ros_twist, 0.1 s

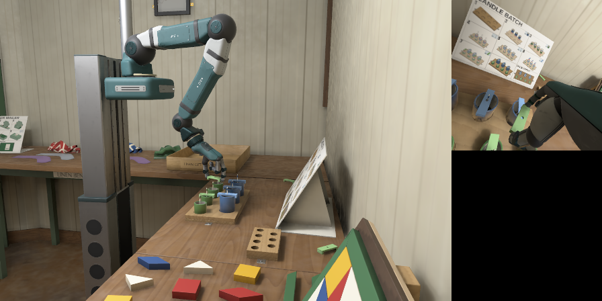R 353 -64 141, 9 16 -98, 86 -51 0, 38, tips 15 9 124, 15 79 126, 6 44 63. Base. Camera 534 -1296 456, -11 98 -17, 99 11 0

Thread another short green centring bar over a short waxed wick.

twist: {linear: {x: -0.060, y: 0.208, z: -0.013}, angular: {x: 0.00, y: 0.02, z: 0.67}}
gripper: {position: 0.022}
thumb: {thumb_x: 0.000, thumb_y: 0.000, thumb_z: 0.000}
index: {index_x: 0.000, index_y: 0.000, index_z: 0.000}
middle: {middle_x: 0.000, middle_y: 0.000, middle_z: 0.000}
cmd_vel: {linear: {x: 0.000, y: 0.000}, angular: {z: 0.00}}
